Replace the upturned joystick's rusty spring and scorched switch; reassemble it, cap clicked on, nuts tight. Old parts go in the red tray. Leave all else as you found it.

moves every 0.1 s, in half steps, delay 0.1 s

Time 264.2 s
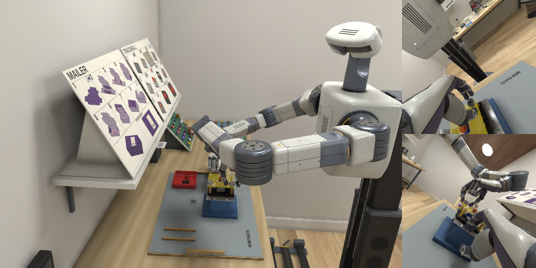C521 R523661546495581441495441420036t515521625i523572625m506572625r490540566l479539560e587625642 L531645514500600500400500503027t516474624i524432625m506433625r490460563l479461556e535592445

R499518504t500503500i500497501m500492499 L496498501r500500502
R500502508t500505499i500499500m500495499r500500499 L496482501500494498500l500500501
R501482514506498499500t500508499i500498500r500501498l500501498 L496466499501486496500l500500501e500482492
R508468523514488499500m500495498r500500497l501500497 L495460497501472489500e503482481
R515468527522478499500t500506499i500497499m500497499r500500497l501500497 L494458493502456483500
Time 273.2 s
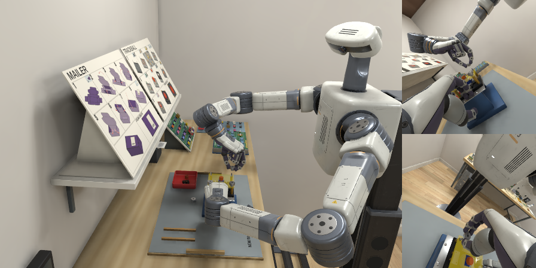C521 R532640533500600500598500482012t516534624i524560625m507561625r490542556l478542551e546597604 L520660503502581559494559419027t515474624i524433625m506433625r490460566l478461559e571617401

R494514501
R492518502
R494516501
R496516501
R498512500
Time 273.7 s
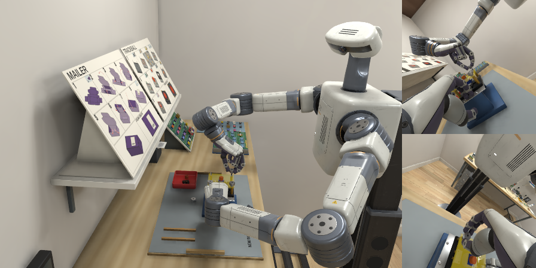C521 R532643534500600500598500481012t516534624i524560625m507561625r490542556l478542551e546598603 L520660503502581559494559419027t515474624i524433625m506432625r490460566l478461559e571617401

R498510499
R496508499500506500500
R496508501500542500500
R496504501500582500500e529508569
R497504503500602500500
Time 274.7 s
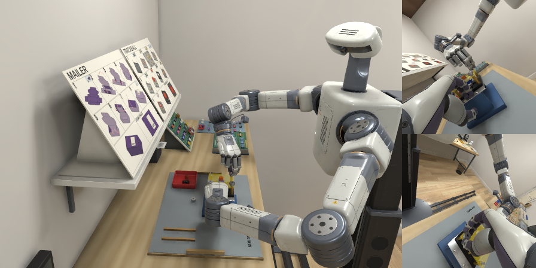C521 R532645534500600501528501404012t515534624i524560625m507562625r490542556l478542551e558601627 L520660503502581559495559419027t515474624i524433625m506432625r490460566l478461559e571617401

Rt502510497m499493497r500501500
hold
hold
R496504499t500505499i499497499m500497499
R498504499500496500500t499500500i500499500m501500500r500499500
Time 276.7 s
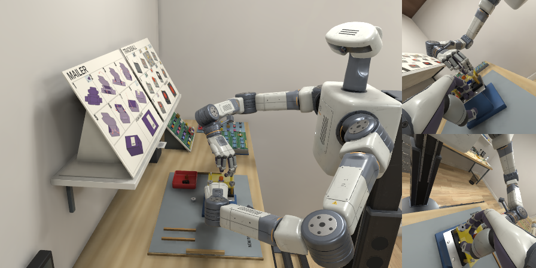C521 R526645532500600500557500418024t515527624i524568626m506564624r490540565l478540558e553601618 L520660503503581559495559420027t515474624i524433625m506432625r490460566l478461559e571617402

R539502476i500499500m500503501r500500501 Lm500509499
R534502498i501501500l500499501
R531502515i501502500
R536502520
R540502521t510504500 Lm499509498
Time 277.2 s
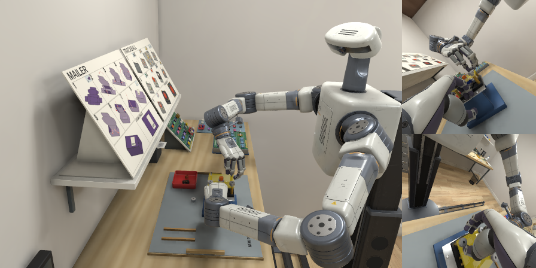C521 R534645530499600500557500418030t505521624i524566625m506567625r490540566l479539560e554601619 L520660503503580559495559420027t515474624i524433625m507432626r490460566l478461559e571617401

R525502533t514511499
R496500544t509514498
R469502541t501503500 Lm499509499
R459502525t497499500e501492504
R457502502
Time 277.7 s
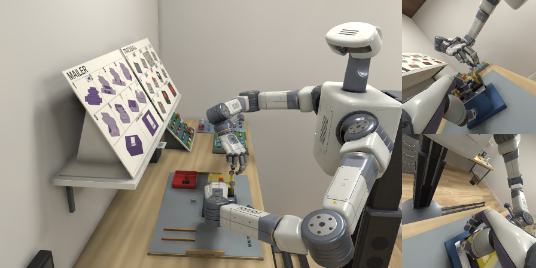C521 R535645539500600500557500418023t518529624i524567625m506567625r490540566l479539560e558602627 L520660503503581559495559419027t515474624i524433625m506433625r490460566l478461559e571617402

R454500482t498498500
R444502475m499493498
R445504477m498488497 Lm500508499
R470504470m499490497
R503504464i497487498m500498499
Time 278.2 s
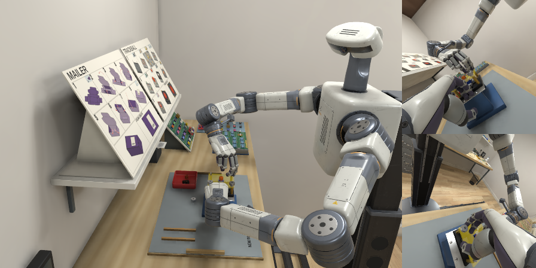C521 R527645535501600500557499418031t515527624i526577627m506567625r490540566l479539560e554601620 L520660503502581559495559419027t515474624i524433625m506432626r490460566l478461559e571617402

R529502466i498492499m501501501 Lm500509498
R538502478i500499500m501503501e500496502
R534502498
R530502513i500502500m500501500
R535502518t504503500i500501500 Lm500509499
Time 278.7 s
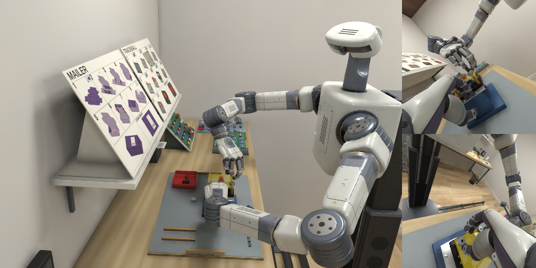C521 R533645529499600500557500418028t509523624i524566625m507567625r490540566l479539560e553601618 L520660503503581559495559420027t515474624i524433625m506432625r490460566l478461559e571617402

R540502521t509506500
R525502533t513512500
R495502545t509514499
R469502543t501503500
R459502527t497499500
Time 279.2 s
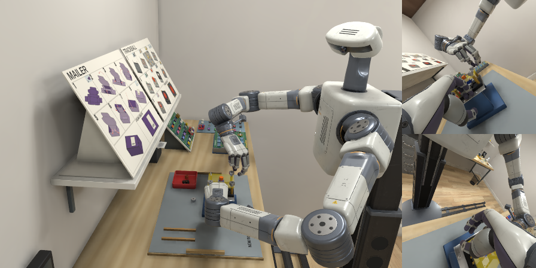C521 R537645538500600500557500418022t519530624i524566625m507567625r490540566l479539560e558601626 L520660503502581559495559419027t515474624i524433625m506432625r490460566l478461559e571617402

R457502500t497497500
R456502480t498498500
R446502474m498494499 Lm500509499
R445504477m497488497e475490465
R468502471m498489497
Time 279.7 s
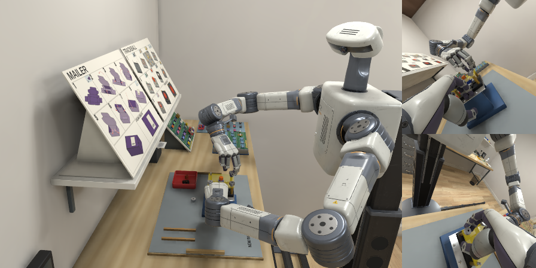C521 R528645535501600500557499418031t515527624i526576627m507570626r490540566l479539560e555602622 L520660503502581559495559419027t515474624i524433625m506432625r490460566l478461559e571617402

R503502464i497487498m500498499
R531502466m501502501
R540502478i500499500
R534500498i501502501
R531502515 Lm499510499
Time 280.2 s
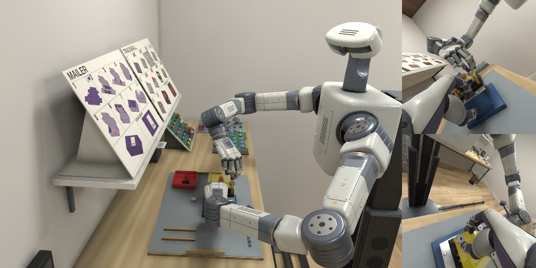C521 R532645528500600500557500418026t513525625i523565625m507566625r490540566l479539560e552601617 L520660503502581559495559420027t515474624i524433625m507432625r490460566l478461559e571617402

R535502518i500501500
R537502518t510505500
R504502516t514511500
R464502513t510515498e497496497
R457502509t502505499e494492493
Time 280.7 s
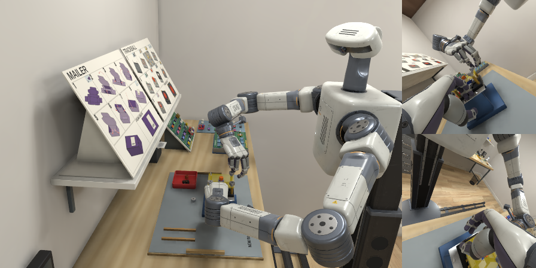C521 R536645533500600500557500418025t517527625i524567625m507567625r490540566l479539560e556602623 L520660503502581559495559419026t515474624i524433625m506433625r490460566l478461559e571617401

Rt497500500 Lm500509498
Rt496498501
Rt497498500
hold
R506502509
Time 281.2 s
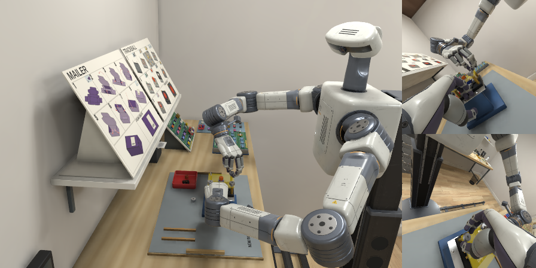C521 R532645534500600500557500418024t515528624i524567625m507567625r490540566l479539560e555601622 L520660503503581559495559419026t515474624i524433625m506433625r490460566l478461559e571617402

R525502527t500499500
R523502535
R493502531
R466502511
R456502488 Lm500509499
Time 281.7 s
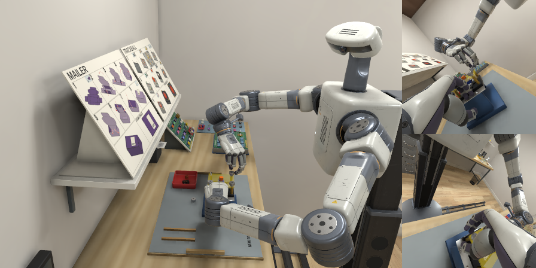C521 R534645540500600500557500418025t515527624i524567625m507567626r490540566l479539560e559601627 L520660503502581559495559419026t515474624i524433625m506433625r490460566l478461559e571617402

R451502475 Lm500508499
R440502476m497492497
R456504474m497487496
R486504466i497489498m499494498e484494475
R518504465i498488498m500500501
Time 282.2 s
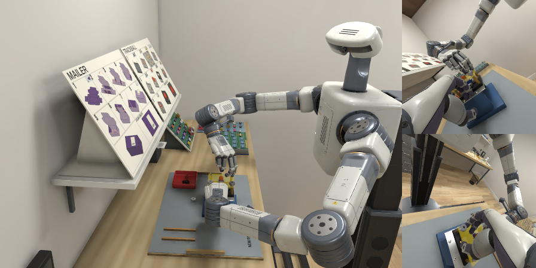C521 R526645534500600500557500418029t515527624i525575627m506566625r490540566l479539560e553602619 L520660503502581559495559419027t515474624i524433625m506432625r490460566l478461559e571617402

R536502471i500496499m501502501
R538500487i500501500
R532502506
R531502517i500502501 Lm500510499
R540502519t507505500
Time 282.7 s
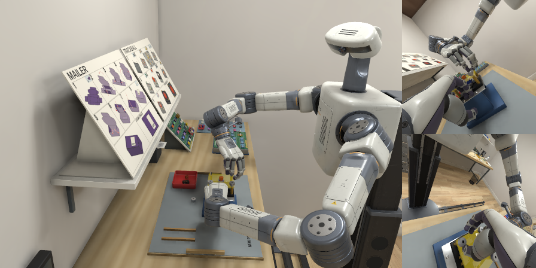C521 R533645530499600500557500418030t507522624i523566625m506567625r490540566l479539560e553601619 L520660503503581559495559420027t515474624i524433625m507432625r490460566l478461559e571617402

R533502525t511509500
R510502539t511515499 Lm499510499
R480502546t503506499e517490527
R464502536t499500500
R458502514t497498500
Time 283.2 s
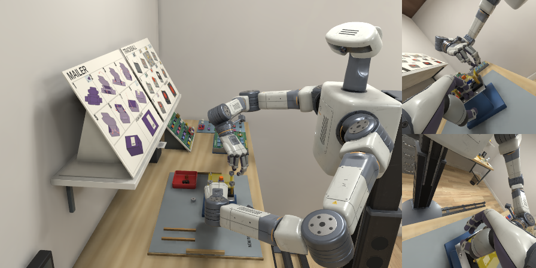C521 R536645538500600500557500418022t518529624i523567626m506567625r490540566l479539560e558601627 L520660503502581559495559419027t515474624i524433625m506432625r490460566l478461559e571617402

R458502490
R451502477t499499500
R440502476m498492498
R454504474m498487497
R485502465i498489498
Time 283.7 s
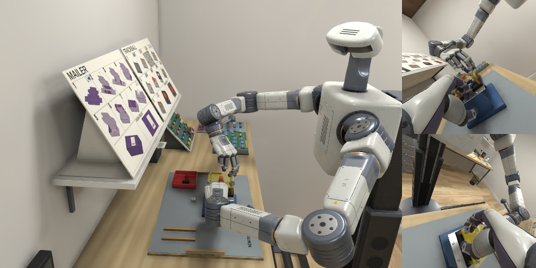C521 R527645535501600500557499418030t515527624i526578627m507568625r490540566l479539560e554601621 L520660503502581559495559420027t515474624i524433625m506432626r490460566l478461559e571617402

R518502465i498488498m499500500
R536502471i500496499m500502500 Lm499510498
R538502487i500501500e504496509
R532502506m500501500
R533502519
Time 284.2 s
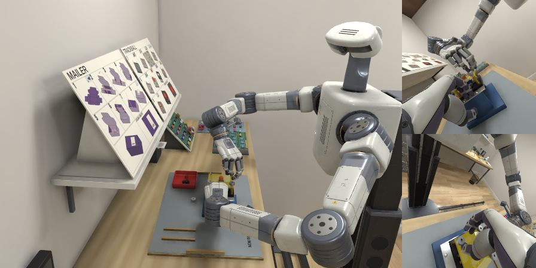C521 R532645529499600500557500418027t511524624i524566625m506566625r490540566l479539560e553601618 L520660503503581559495559420027t515474624i524433625m506432625r490460566l478461559e571617402

R540502519t507504500
R533502525t512509500 Lm500510498
R510502539t511514499
R478502545t503506499
R464502536t499500500
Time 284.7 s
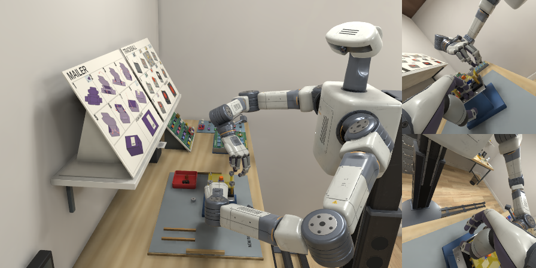C521 R538645536500600500557500418023t518528624i524567625m506566625r490540566l479539560e557601625 L520660503502581559495559419027t515474624i524433625m506432625r490460566l478461559e571617402

R458502514t497498500
R458502490
R451502477
R440502476m498491498
R456504474m499487497e478490468
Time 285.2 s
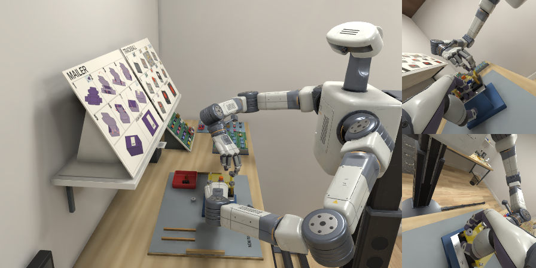C521 R529645536501600500558499418031t515527624i526573626m506574627r490540566l479539560e556602623 L520660503502581559495559419027t515474624i524433625m506432625r490460566l478461559e571617402

R487504464i497489499m500494499
R518502465i498488498m500500501
R536500471i499496500m500502501
R538502487i500501500m500502500
R532502506
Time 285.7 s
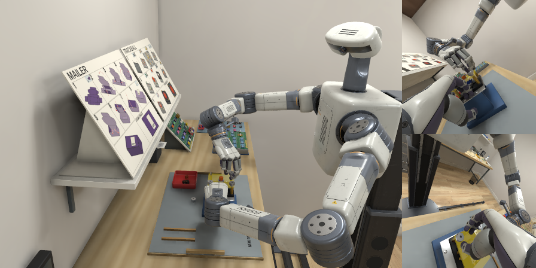C521 R531645529500600500557500418024t515526624i523565625m506566625r490540566l479539560e552601617 L520660503502581559495559419027t515474624i524433625m507432625r490460566l478461559e571617402

R531502517
R540504519t508505500
R533504527t514507501
R515502546t520512501
R487500547t511512499 Lm499511498
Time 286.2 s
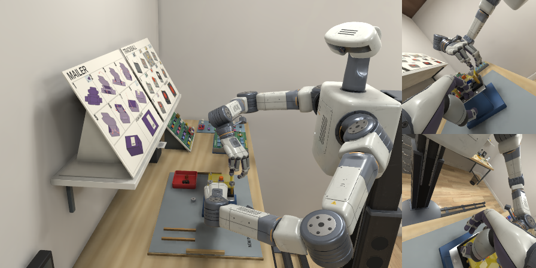C521 R538646534500600500557500418028t515524625i523567625m506567625r490540566l479539560e556602623 L520660503503581559495559420027t515474624i524433625m507432625r490460566l478461559e571617401

R465502535t500502499e507492513
R456502513t496498500e492488494 Lm499510499
R456500490t495497500e482496476
R451500477e474500463
R440504474m498492498e474498461
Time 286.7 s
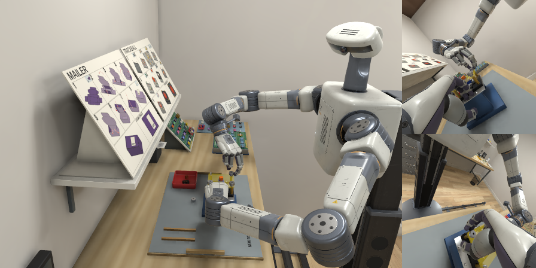C521 R532645538500600500558500418029t516527624i523567625m508576627r490540566l479539560e557601625 L521660503502581559495559419026t515474624i524433625m505433625r490460566l478461559e571617402

R464504480m498487497
R508504484i497491499m499490498
R537504491500478502500i497487498m500499500
R526502498500434500500i498491498 Lm500510498
R504500499500426500500i500498500m501503501
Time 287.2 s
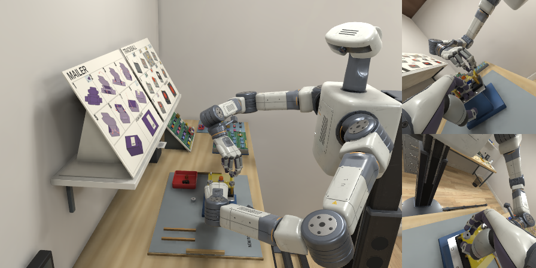C521 R532646534499600500567500426023t515527624i523565625m506565625r490540566l479539560e554601620 L520660503502581559494559419026t515474624i524433625m506433625r490460566l478461559e571617401

R495502495500458498500i501502500e481492466
Ri501503501
Lm500510498
hold
Rt500504500i500494500m500494500
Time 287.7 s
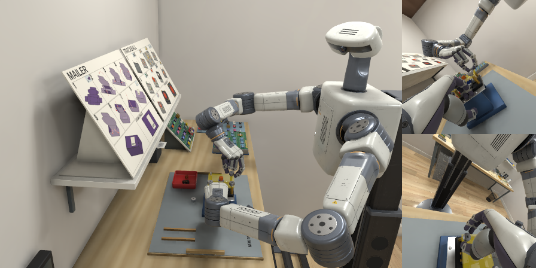C521 R532646534500600500584500446025t515527624i524567626m507567626r490540566l479539560e550600613 L520660503502581559495559419027t515474624i524433625m506432625r490460566l478461559e571617402

hold
Rt500504501i500494500m500494500
Rt500501501i500494500m500494500
Rt500499500i500494500m500497500 Lm500510498
Ri500493499m500500499
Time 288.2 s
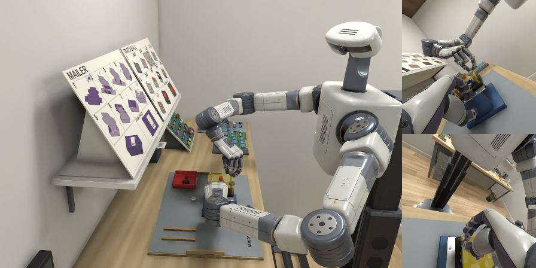C521 R532645534500600500584500446015t515529625i524559626m507560626r490540566l479539560e550600613 L520660503502581559495559419027t515474624i524433625m506432625r490460566l478461559e571617402

R496502501t500509498i499497499m500496498
Rt501517496i498495498m499492497r500500497l500501498
Rt502520494i498493497m499490496l501500497
Rt501517495m499491496r500500497l501500497
R498502500500504500500r500500497l501501497
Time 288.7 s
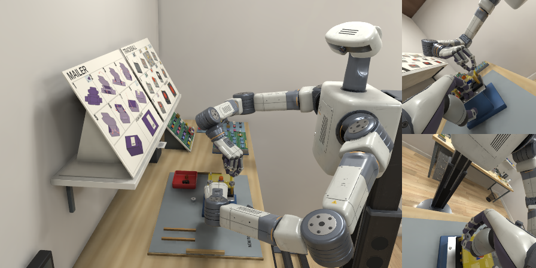C521 R532646534500600500584500446011t515532625i524557626m506559626r490540564l479539557e550600613 L520660503503581559495559419027t515474624i524433625m507432625r490460566l478461559e571617402

R496502501500530500500r500500497l501500498
R496502501500560500500r500500497l500500498
R497502503500576500500r500500497l500500498 L502522500
R496502501500580500500t504518494i498492496m500490495l500500498e535494559
R496502499500578500500t506519493i498491496m500487494r499501498l500501498
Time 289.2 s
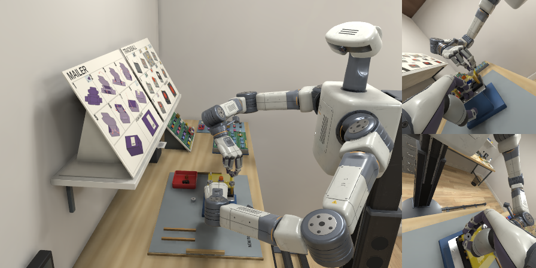C521 R532646534500600500554500416011t511533624i524556625m506560626r491540559l479540554e555601621 L520660503502581559495559419027t515474624i524433625m507432625r490460566l478461559e571617402

R494502501500580500500t508522493m499486494r499501498
R494502501500580500500t510521493i497491497l500501499 Lm499511498
R496502501500574500500t511521493r500501499l500501499
R494502501500548500500
R492502500500520500500
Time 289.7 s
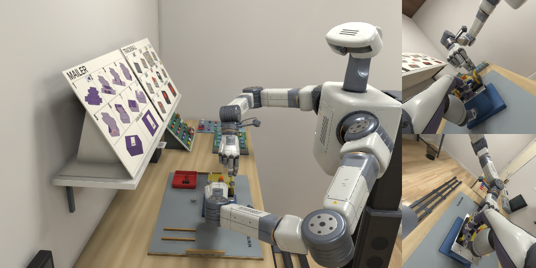C521 R533645534500600500490500401010t512533624i524555625m505561626r490541557l478541552e563599633 L520660503502581559495559419027t515474624i524433625m506432625r490460566l478461559e571617402

Rm500484493r500501499
Rt501519493m500484492
hold
R494502501500500500500t494514495m499484492r500501499 Lm500511498
hold
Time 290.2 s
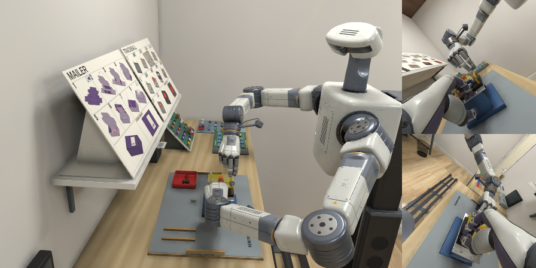C521 R533646533500600500486500401003t522538623i523552624m506560626r490542556l478541551e563598634 L520660503502581559495559419027t515474624i524433625m506432625r490460566l478461559e571617402

hold
Rt494514494i500497498m501484492
R496502501500500500500
Rt492514494
R496502501t492515494i499499500 Lm499512498
Rt492515494m499485493
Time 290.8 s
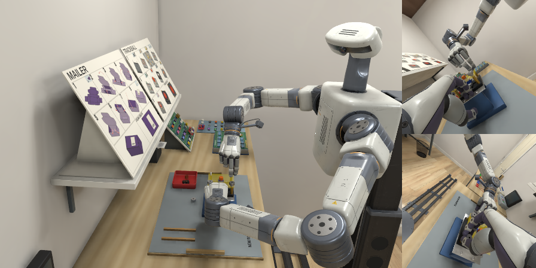C521 R533646533500600499486499401003t520537623i523551623m507560626r490543556l478541551e564599634 L520660503503581559495559420027t515474624i524433625m506432625r490460566l478461559e571617402

hold
R496502501
Rt492515494i500499500m498484492
Rt493514495i500496499m497485493
hold
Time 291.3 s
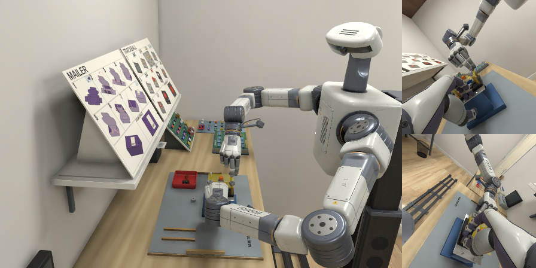C521 R534645533500600499486499401003t517537623i522551623m508560626r490543556l478541551e564599634 L520660503502581559494559420027t515474624i524433625m506433626r490460566l478461559e571617402

Rt495512495i499498498m498486493 Lm501511497
R484502504t498506498i499500500m500494498
R481502507502500501500t501500500i500502501m501500500
R481502507t500498500i501504501m501502500
Rt498496499i501505500m501503499
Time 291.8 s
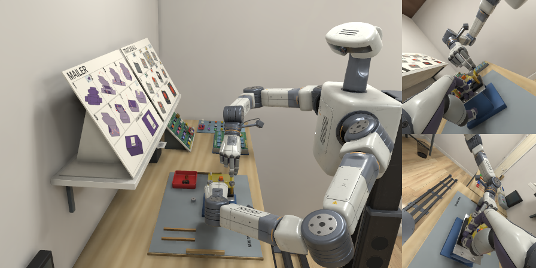C521 R534645533500600499486499401005t518536624i522550623m508562627r490543556l478541551e564599634 L520660503502581559495559419027t515474624i524433625m507432625r490460566l478461559e571617402

Rt497491500i501514501m500506499r500499502l500499502
Rt496490500i501517501m499506498r500498506l500499503
R490502502t498494501i500515501m498503499r500499505
Rt499498501i500507501m498500500r500499503l501499505 Lm499511498
Ri500499501r500500502
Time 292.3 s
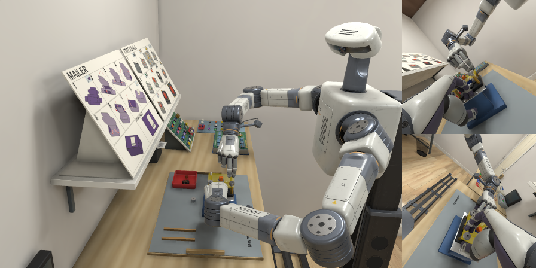C521 R532646534500600500486500401028t515525624i524569625m507569625r490541560l478540554e564598634 L520660503503581559495559420027t515474624i524433625m507433625r490460566l478461559e571617402

Rt500501500r500500502l500499504
Rm500499500r500500502l500500502
Rr500500502
Rr500500502
R498502499
Rr500499502
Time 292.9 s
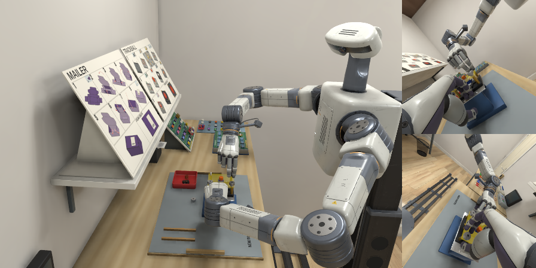C521 R532645534500600500486500401026t515526624i524568625m506567625r490541565l479539559e564598634 L520660503503581559495559420027t515474624i524433625m506432625r490460566l478461559e571617402

hold
hold
R496502499500464500500
R496502499502426500500
R495502497501406498500
R495502497500398498500
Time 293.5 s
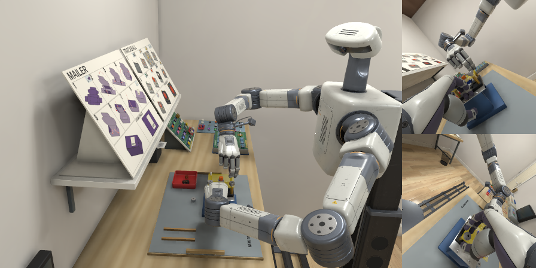C521 R532646534500600501519501402026t515526624i524568625m506567625r490540566l479540559e561599631 L520660503502581559495559419027t515474624i524433625m506433625r490460566l478461559e571617402

R495502497498394499500
R498502499500394500500e451496417
R498502499500424500500
R496500499500466500500
R497502503 Lm499512498
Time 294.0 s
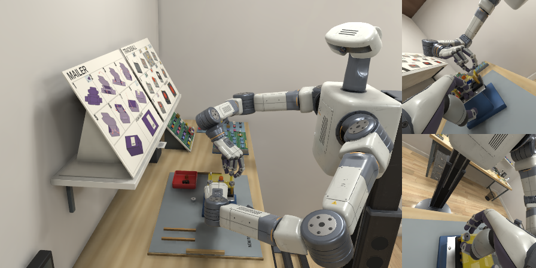C521 R532646533500600499584500446026t515526624i524568625m506567625r490540566l479540559e550601613 L520660503503581559495559420027t515474624i524433625m507432625r490460566l478461559e571617402

hold
hold
R496502499502500500500t500505500i500495500m500495500
hold
Rt500505500i500494500m500495500
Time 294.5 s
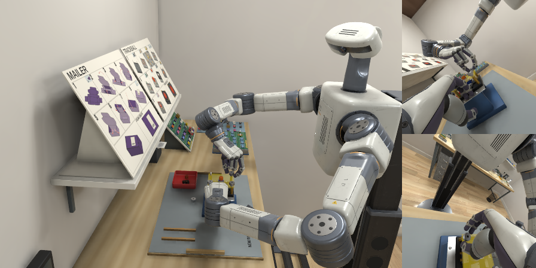C521 R532646534500600500585500447021t515529624i524565626m506565625r490540566l479540559e550601612 L520660503503581559494559420027t515474624i524433625m506433626r490460566l478461559e571617402

Rt500504500i500494500m500495500
Rt500499500i500494500m500495500
Ri500494500m500499500
Rt500507498i499497499m500498499r500500499
Rt501517495i499495497m500495497r500500497l500500498 Lm500511497
Rt502518495i499494497m500493497
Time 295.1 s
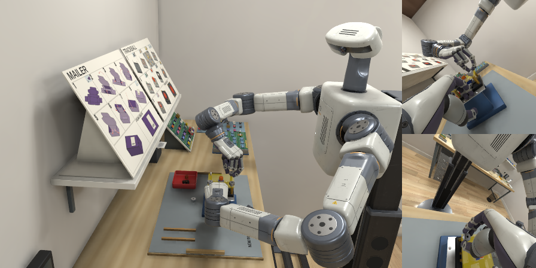C521 R532645534500600500585500447014t515530624i524558626m506560626r490540566l479540559e550600612 L520660503503581559494559420027t515474624i524433625m506432626r490460566l478461559e571617402

Rr500500497l501500497
R498502499500510500500i498493498m499492497r500500497
R498502499500538500500i498492497r500500497l501501498
R498502500500564500500t502516495r500500497l500500498
R498502500500578500500t503518494r500500497l500500498e536498563
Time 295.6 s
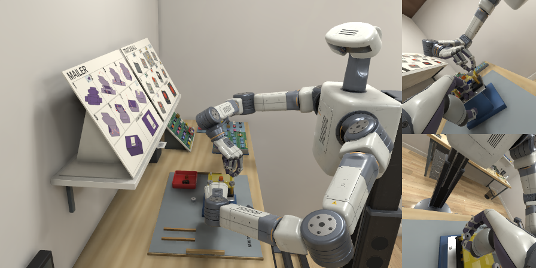C521 R532646534500600500581500442012t515532624i524559625m506559625r490540562l479540556e551601615 L520660503503581559495559420027t515474624i524433625m506432625r490460566l478461559e571617402

R496502499500580500500m500492496l500500498
R495502497498580500500t505519494m500490496r500501498l500501498
R496502499498580500500t506521493i498491497m500489495l500501498
R496502499500580500500t507521493r499501499e529482540 Lm500511498
R498500499500570500500t509520493r499501499l500501499
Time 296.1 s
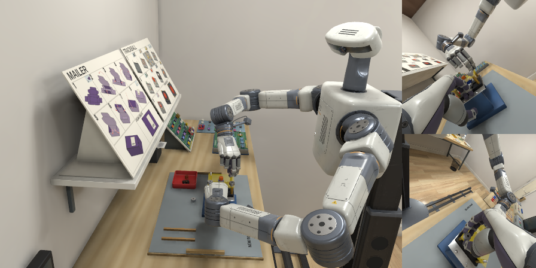C521 R532646534500600500518500402010t511533624i524558625m506560625r491540558l479541552e560600630 L520660503503581559495559420027t515474624i524433625m506433625r490460566l478461559e571617402

R496500499498540500500t510521493m499489495
hold
Rt509521492i497493497m499488494r500502499 Lm500511498
R494502499501502498500
hold
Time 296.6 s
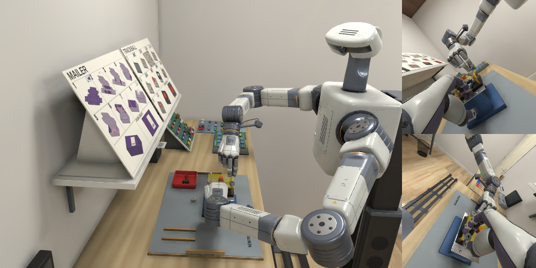C521 R532646534499600499486499401010t512533624i524556625m506561625r490542556l478542551e563598634 L520660503502581559495559419027t515474624i524433625m507433625r490460566l478461559e571617402

Rt510521493i498491497
R494502499500500500500t509519493i499492497m499489495
Rt504509498i499496499m500495498 Lm499511498
Rt499500500i499500500m500501500
Rt499498500i499502500m500503500
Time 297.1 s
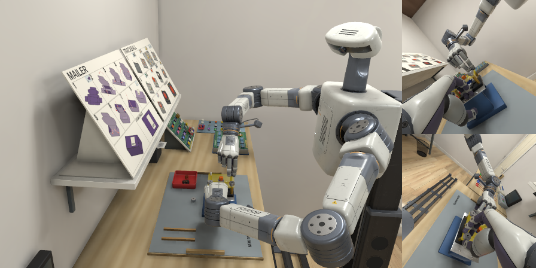C521 R532646534500600500486500401011t513533624i524558625m506560625r490543556l478542551e563598634 L520660503502581559495559419027t515474624i524433625m507432625r490460566l478461559e571617402

Rt500496499i500504499m500505500
Rt502494499i500508499m500507500r500499502l500499501
Rt503495500i500509500m500504500r500499504l500499503
Rt502498501i500505501r500497505l501497504
Rr500499506l501498505
